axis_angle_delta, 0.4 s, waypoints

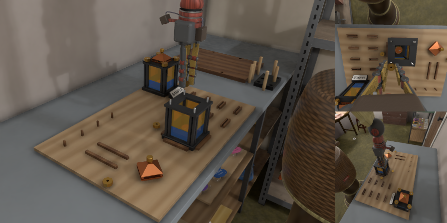R 481 211 184, 0 0 -100, -21 98 0, 23. Camera -21 871 546, 56 -66 -50, -74 -67 5

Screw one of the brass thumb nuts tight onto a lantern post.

position: 0.1 0.0 -1.2; rotation: -0.02 0.03 -1.00 4.0; gripper: 1.5
